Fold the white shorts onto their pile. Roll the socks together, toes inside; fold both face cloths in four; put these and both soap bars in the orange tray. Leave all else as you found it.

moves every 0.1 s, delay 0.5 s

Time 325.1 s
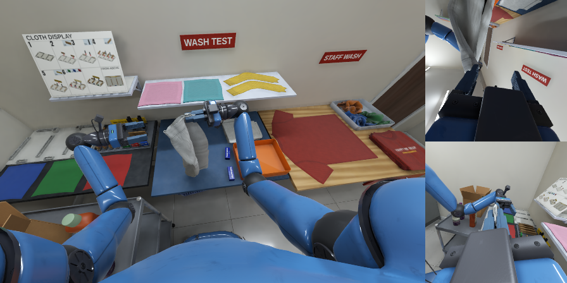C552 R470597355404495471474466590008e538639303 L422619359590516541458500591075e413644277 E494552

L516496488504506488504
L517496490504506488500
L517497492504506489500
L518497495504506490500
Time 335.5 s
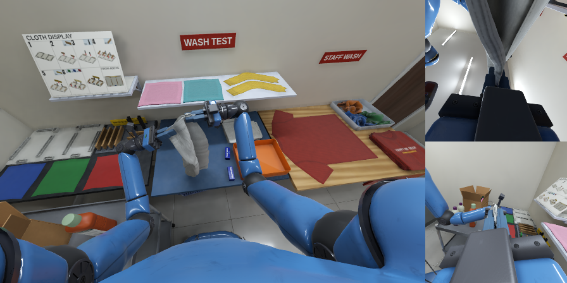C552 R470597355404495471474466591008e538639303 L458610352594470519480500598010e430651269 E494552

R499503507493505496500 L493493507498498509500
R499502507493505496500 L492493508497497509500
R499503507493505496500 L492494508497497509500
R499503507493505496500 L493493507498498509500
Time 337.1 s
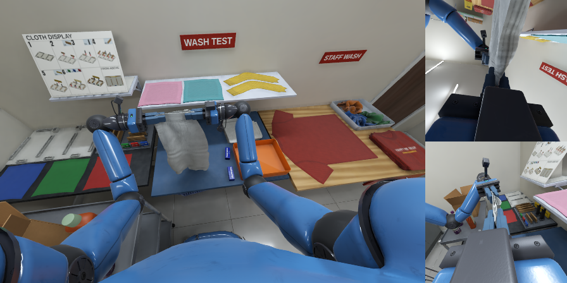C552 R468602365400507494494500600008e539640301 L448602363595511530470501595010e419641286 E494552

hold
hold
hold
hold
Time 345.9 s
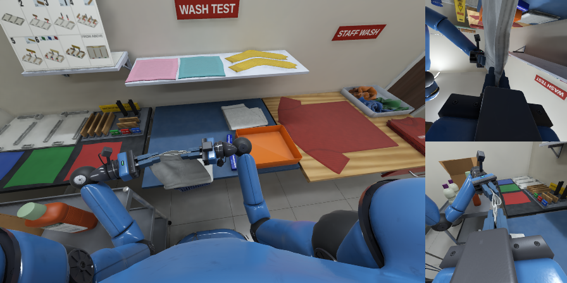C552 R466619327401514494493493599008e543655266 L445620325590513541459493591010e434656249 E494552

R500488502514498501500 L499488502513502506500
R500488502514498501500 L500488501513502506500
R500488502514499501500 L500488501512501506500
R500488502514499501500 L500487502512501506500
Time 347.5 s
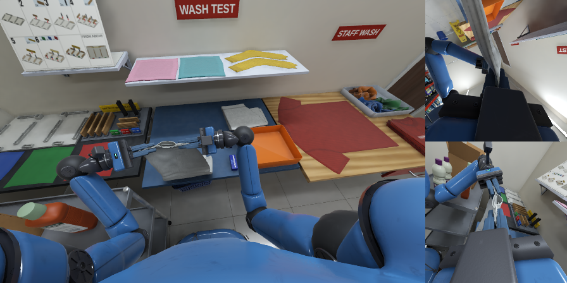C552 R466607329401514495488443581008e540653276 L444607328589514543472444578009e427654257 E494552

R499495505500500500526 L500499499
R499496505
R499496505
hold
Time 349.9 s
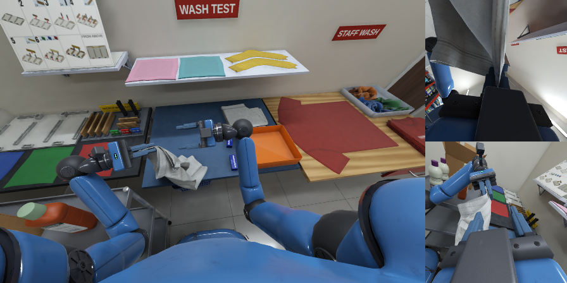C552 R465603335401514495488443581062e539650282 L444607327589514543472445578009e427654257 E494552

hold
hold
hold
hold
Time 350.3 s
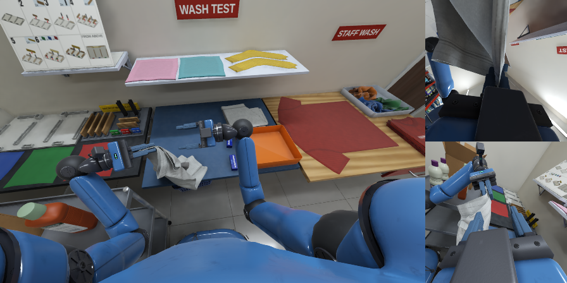C552 R465603335401514495488443581062e539650282 L444607327589514543472445578009e427654257 E494552

hold
hold
hold
hold
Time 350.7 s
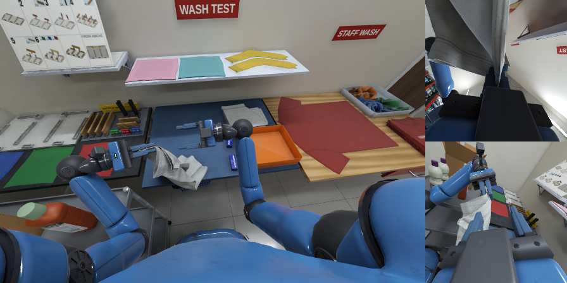C552 R465603335401514495488443581062e539650282 L444607327589514543472445578009e427654257 E494552

hold
hold
hold
hold
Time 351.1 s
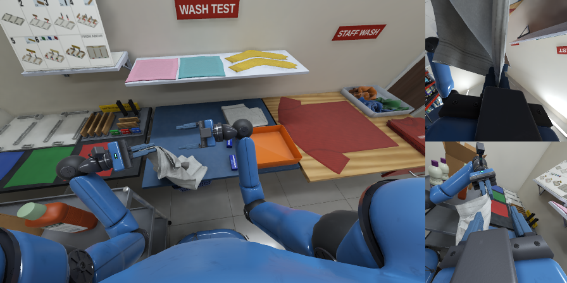C552 R465603335401514495488443581062e539650282 L444607327589514543472445578009e427654257 E494552

hold
hold
hold
hold
hold
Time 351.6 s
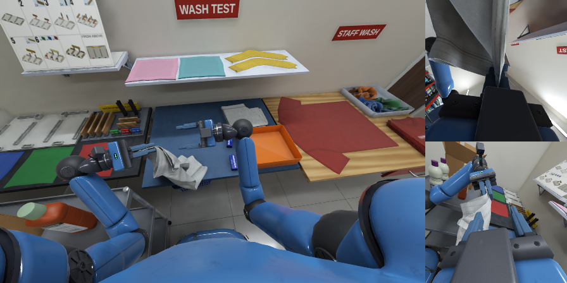C552 R465603335401514495488443581062e539650282 L444607327589514543472445578009e427654257 E494552

hold
hold
hold
hold
hold
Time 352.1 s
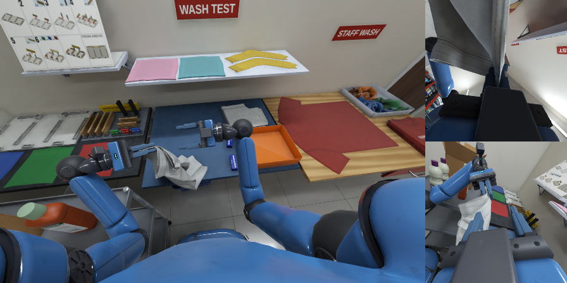C552 R465603335401514495488443581062e539650282 L444607327589514543472445578009e427654257 E494552

hold
hold
hold
hold
R504499503498500500503 L500497504498500500500
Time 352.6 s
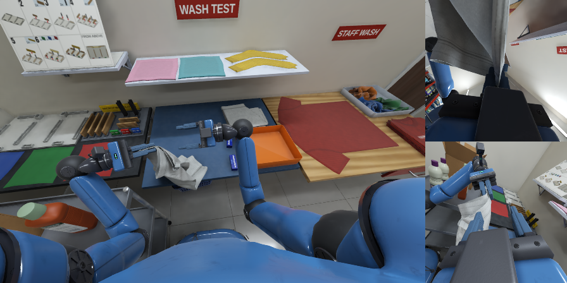C552 R465603335401514495488443581062e539650282 L444607327589514543472445578009e427654257 E494552

R509499507496501501506 L499493509495499499500
R514499512493501502500 L499490514492499498500
R517500515490501502505 L499488517489499497500
R520499517489502502500 L499487520488498497500
R521498518489502502505 L498485521487498497500
R521498518488502502500 L498484521486498496500
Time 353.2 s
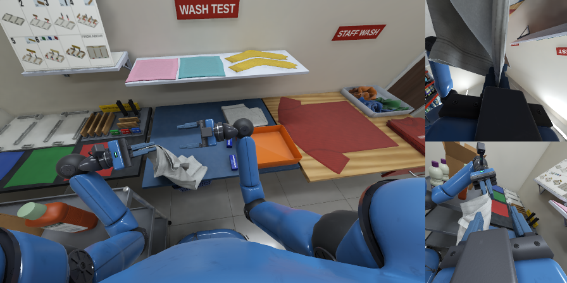C552 R466603336401514495488445583064e539650283 L444606329589515542471447580009e426654258 E494552

R521499518488502502505 L497485521487498496500
R521499519488501502500 L498485521487498497500
R521498519488501502504 L498485521486498497500
R521499518489502502500 L498485521486498496500
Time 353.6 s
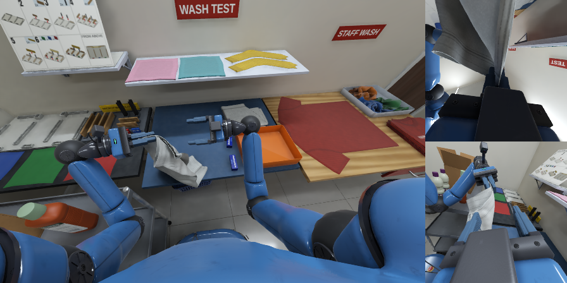C552 R474603342401510496492458590078e542649285 L444601337589519541468462587009e422650267 E494552

R521499518489502502505 L498485521487498496500
R520498517489502503500 L498486519488498497500
R518499515490502502500 L499487517488498497500
R514499512492502501500 L499489514490498498500
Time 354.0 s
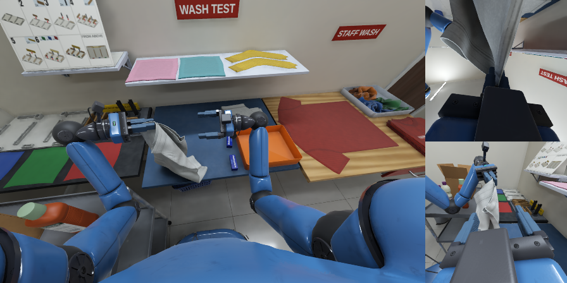C552 R484602351400506496495475597087e545648289 L443594347589523539464483592009e416644280 E494552

R510499509494501501500 L499492510494499498500
R505500504 L499496505497500499500
hold
R500499499500500500500 L500499499
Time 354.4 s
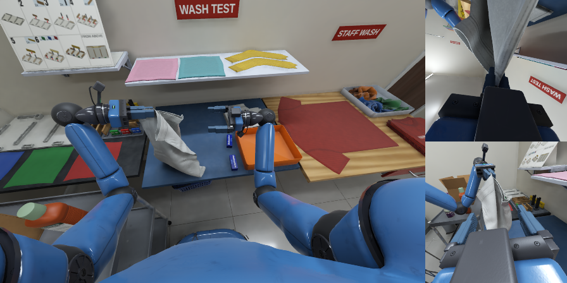C552 R493602359400501499498492600092e549646293 L442588356590526536462504592009e413636290 E494552

hold
L500498499
R500496500e500496500 L500495499e500496500
R500489500e500489500 L500489499e500490499
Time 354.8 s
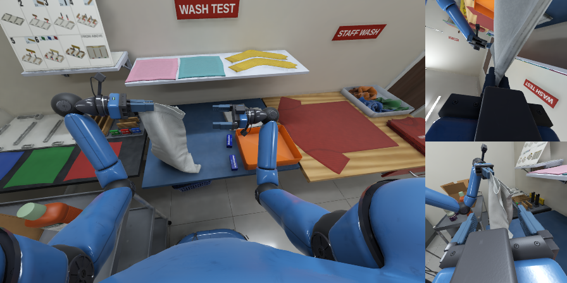C552 R497602362400500500500499600092e551645295 L441585360590528535461512591009e412632295 E494552

R500482499e500483500 L500482499e500483500
R500477499e500480501 L500476499e499479501
R500474499e500478502 L500474499e499477503
R500477499e500479501 L501477499e500479501
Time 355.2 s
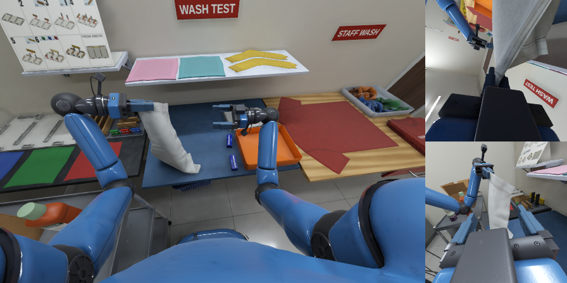C552 R497601362400500500500500600092e551645295 L442585360590528535461512591009e412632295 E494552

R500480500e500480500 L500480500e500480500
R500480500e500480500 L500479500e500480500
R500480500e500480500 L500479499e500480500
R500480499e500480499 L500479499e500480500
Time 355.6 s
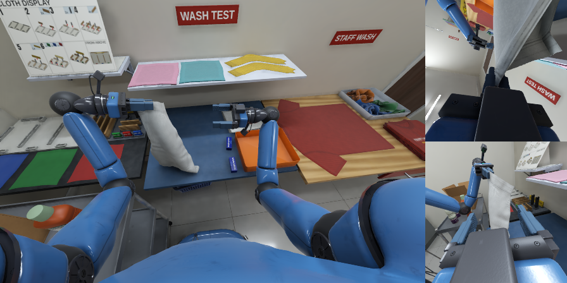C552 R497600362400500500500500600092e551646296 L442584360590528535461512591009e412632296 E494552

R501479499e500480499 L500479499e500480500
R501479499e500480500 L500479500e500480500
R500482499e500481499 L500481500e501481499
R500487500e500482496 L500486500e502484496
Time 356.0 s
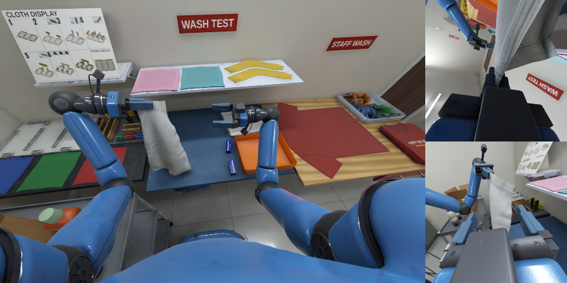C552 R496600362400500500500500600092e551645296 L442583360590528535461512591009e411632296 E494552

R500493500 L500493499
hold
hold
R500499500
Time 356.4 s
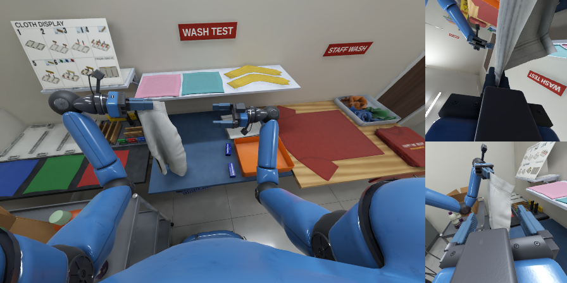C552 R497600362400500500500500600092e551645296 L441584360590528535461512591009e411632296 E494552

hold
hold
hold
hold
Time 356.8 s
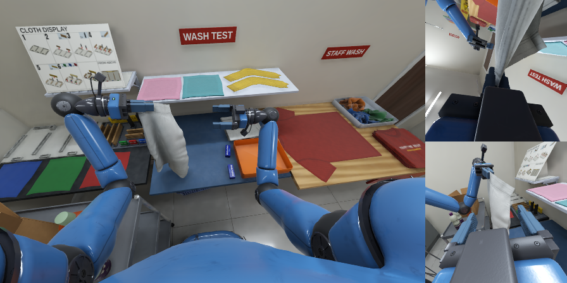C552 R497602362400500500500500600092e551645295 L441585360590528535461512591009e412632295 E494552

hold
hold
hold
hold
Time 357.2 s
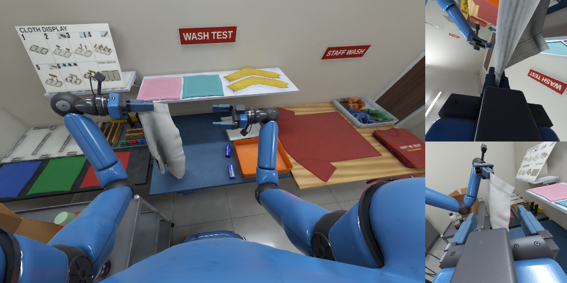C552 R497601362400500500500500600092e551645295 L441585360590528535461512591009e412631295 E494552

hold
hold
hold
hold
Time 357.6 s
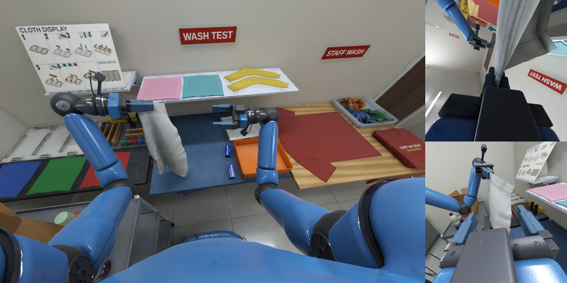C552 R497601362400500500500500600092e551645295 L441585360590528535461512591009e412631295 E494552

hold
hold
hold
hold
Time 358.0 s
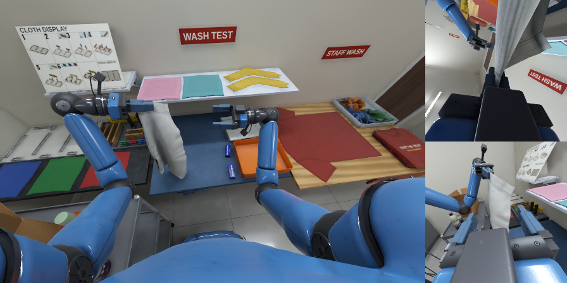C552 R497601362400500500500500600092e551645295 L441585360590528535461512591009e412631295 E494552

hold
hold
hold
hold
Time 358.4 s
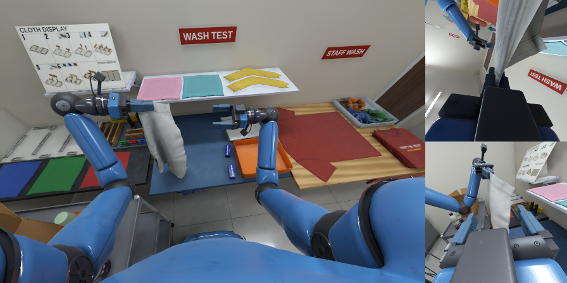C552 R497601362400500500500500600092e551645295 L441585360590528535461512591009e412631295 E494552

hold
hold
hold
hold
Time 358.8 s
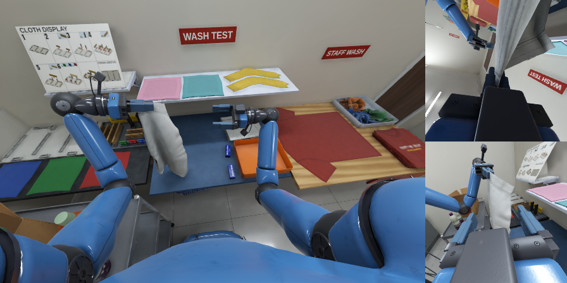C552 R497601362400500500500500600092e551645295 L441585360590528535461512591009e412631295 E494552

hold
hold
hold
hold
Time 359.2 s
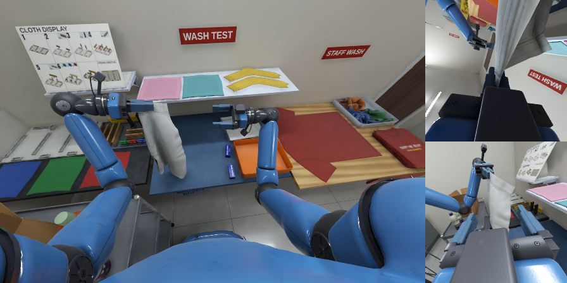C552 R497601362400500500500500600092e551645295 L441585360590528535461512591009e412631295 E494552

hold
hold
hold
hold
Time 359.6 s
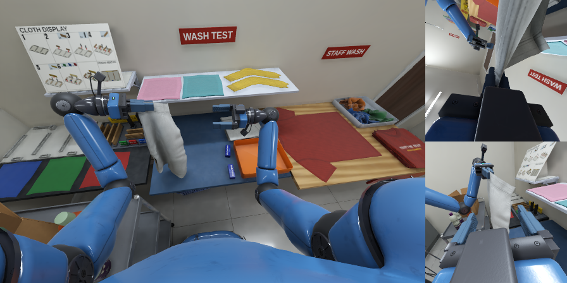C552 R497601362400500500500500600092e551645295 L441585360590528535461512591009e412631295 E494552

hold
hold
hold
hold
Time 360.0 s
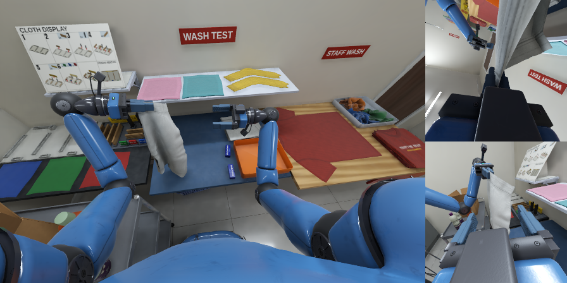C552 R497601362400500500500500600092e551645295 L441585360590528535461512591009e412631295 E494552

hold
hold
hold
hold
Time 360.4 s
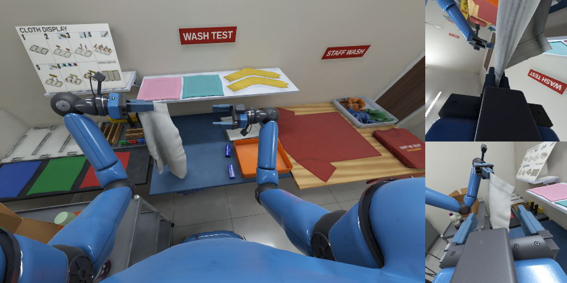C552 R497601362400500500500500600092e551645295 L441585360590528535461512591009e412631295 E494552

hold
hold
hold
L501499500501500499500
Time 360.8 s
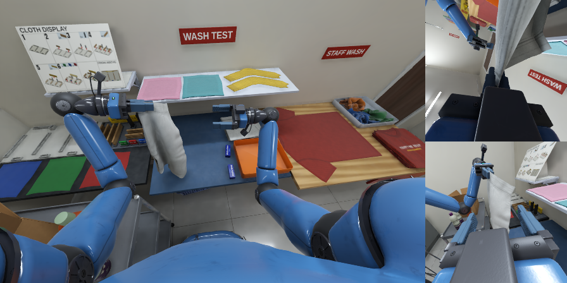C552 R497601362400500500500500600092e551645295 L441585360590528535461512591009e412631295 E494552

L501499500503501498500
L501500499505502498500
L501500500506503497500
L502499500507504497500
L502499500508504497500
L502500500508503496500
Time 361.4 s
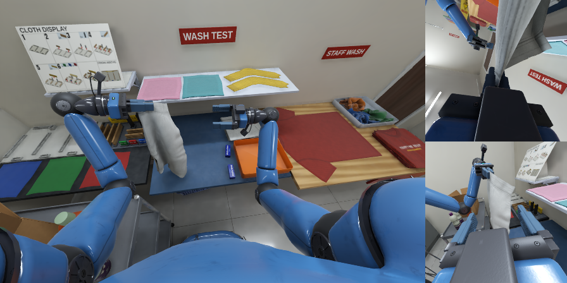C552 R497601362400500500500500600092e551645295 L442585360590527535461512591009e412632295 E494552

L502500499508504496500
L501500499508504497500
L501500500508504497500
L502500499509504497500
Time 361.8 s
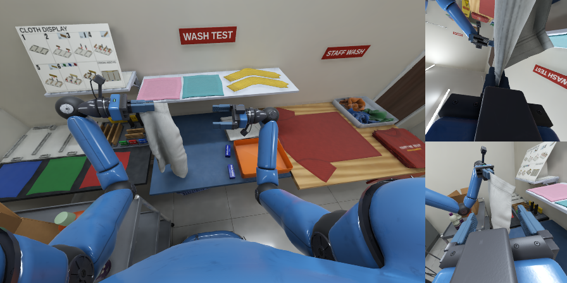C552 R497601362400500500500500600092e551645295 L442585360592521533466505594009e413633294 E494552

L502500499509504497500
L502500500508504496500
L502500500508503496500
L501500499508503497500
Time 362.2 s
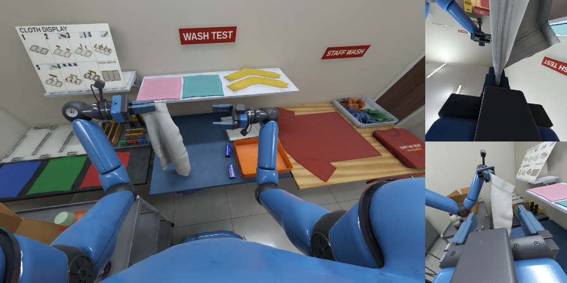C552 R497601362400500500500500600092e551645295 L443586360595512529471495596009e413635292 E494552

L501499499507503498500
L501499499505503498500
L501499499504502498500
L500500499503501499500
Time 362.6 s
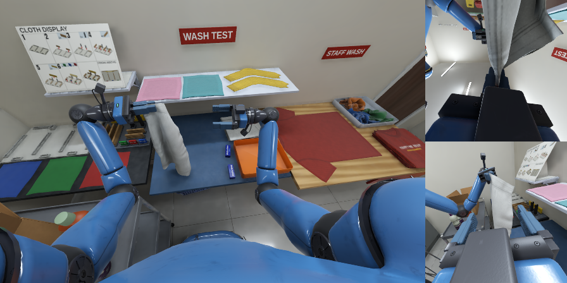C552 R497601362400500500500500600092e551645295 L443586360597505525476485596009e414636291 E494552

hold
hold
hold
hold
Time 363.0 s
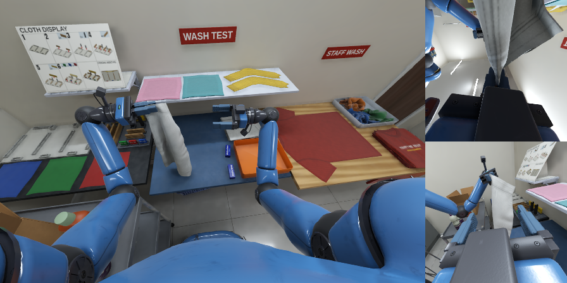C552 R497601362400500500500500600092e551645295 L444586360598497520480475595009e415636291 E494552

hold
hold
hold
hold
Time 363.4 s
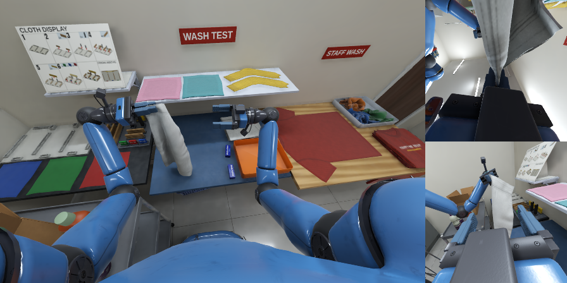C552 R497601362400500500500500600092e551645295 L444587360598496519480473594009e415636291 E494552

hold
hold
hold
hold
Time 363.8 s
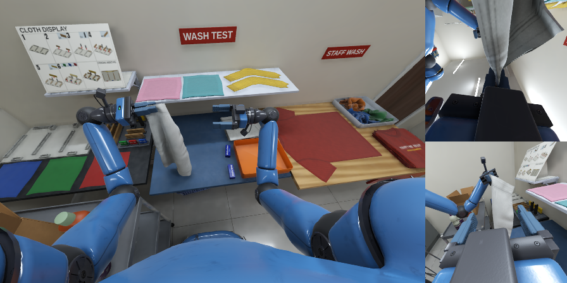C552 R497601362400500500500500600092e551645295 L444587360598496519480473594009e415636291 E494552

hold
hold
hold
hold
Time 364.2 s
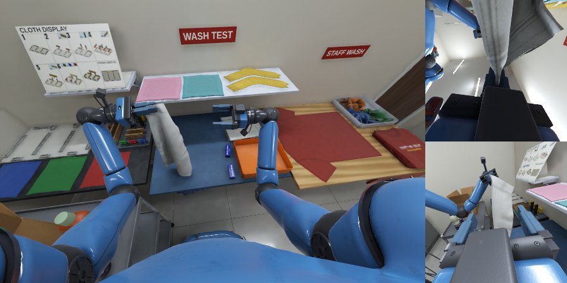C552 R497601362400500500500500600092e551645295 L444587360598496519480473594009e415636291 E494552

hold
hold
Re500498498 Le501497499
R500500499e500495496 Le502495497
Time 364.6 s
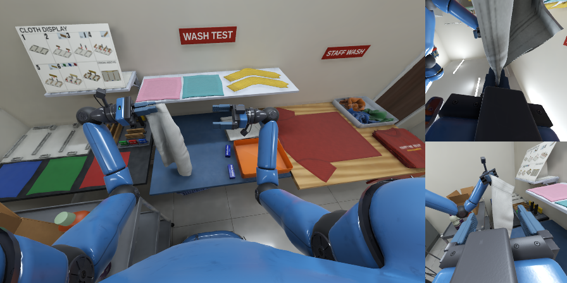C552 R497601362400500500500500600092e551645295 L444587360598496519480473594009e415636291 E494552

R500501499e500492494 L501500499e503493495
Re500490493 Le503492494
Re500488493 Le503490494
Re500486492 L500500500e503488494
Re500485492 Le504487493
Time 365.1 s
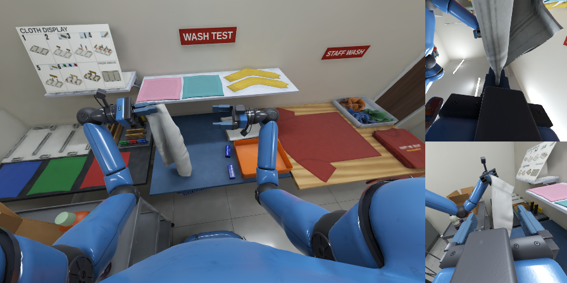C552 R497602362400500500500500600092e551645295 L444587360598496519480473594009e415637290 E494552

Re500484492 Le504486493
Re500484493 L500499499e503486493
Re500484493 Le503486493
Re500485494 Le503486494
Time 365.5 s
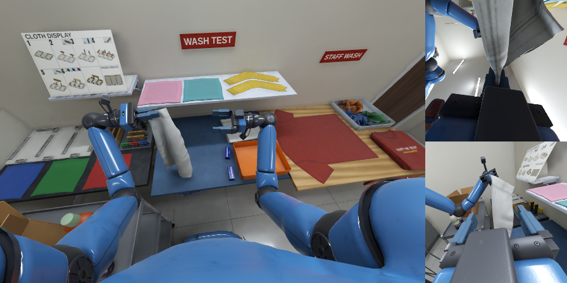C552 R496609362400500500500500600092e551647292 L444594360598496519480473594009e417640288 E494552

R500499500e500486495 Le502488495
Re500489496 L500499499e502490496
Re500492497 Le501492497
L500498500
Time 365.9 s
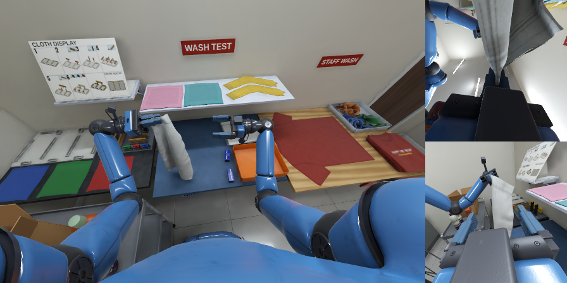C552 R496618362400500500500500600092e551649289 L444603360598496519480473594009e418642285 E494552

hold
hold
hold
hold
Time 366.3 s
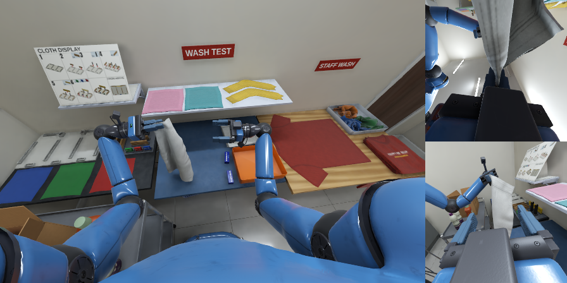C552 R496624362400500500500499600092e550649287 L444609360598496519480473594009e419643283 E494552

R501501499500500501500 L502500499500499502500
R502505499500501503500 L504501499499499504500
R502509500500501504500 L505502499499499506500
R502512500500500505500 L506504499499498508500
R502513500500500506500 L507504499499497509500
